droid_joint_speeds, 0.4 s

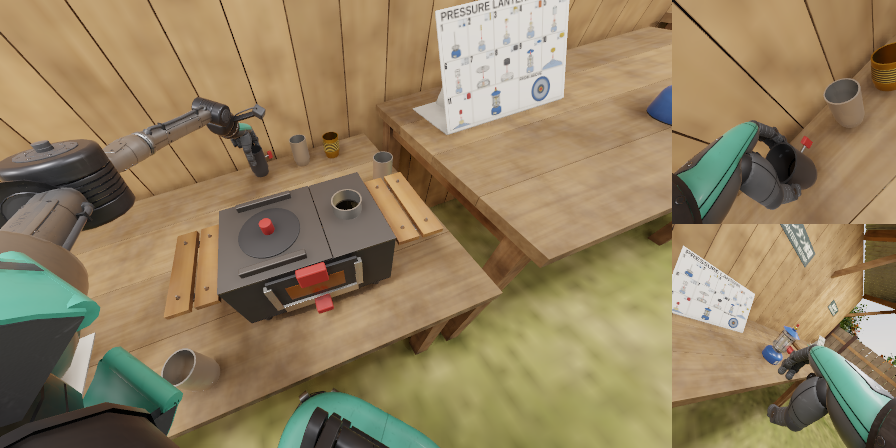R joints 123 98 -90 117 71 -47 27, 558 -416 367, 46 0 -89, 89 1 46, 46, tips 16 16 124, 24 77 126, 6 77 125, -10 40 66, -21 40 59. L joints 89 60 -85 47 74 -44 27, 655 601 92, 1 -1 -100, -85 -53 -1, 47, tips 15 -13 125, 24 -75 126, 6 -74 125, -10 -43 56, -22 -42 51. Torso joints 148. Base. Head 26 37. Camera 186 38 520, 54 35 -77, 42 -90 -11

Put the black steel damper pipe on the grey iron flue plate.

[0.00, 0.00, 0.00, 0.00, 0.00, 0.00, 0.00, 0.52, 0.000, 0.000, 0.000, 0.000, 0.000, 0.000, 0.000, 0.000, 0.000, 0.000, 0.000, 0.000, 0.000, 0.000, 0.000, 0.03, 0.03, 0.01, 0.05, 0.00, -0.03, -0.03, 0.67, 0.000, 0.000, 0.000, 0.000, 0.000, 0.000, 0.000, 0.000, 0.000, 0.000, 0.000, 0.000, 0.000, 0.000, 0.000, 0.000, 0.000, 0.000, 0.000, 0.00, 0.00]
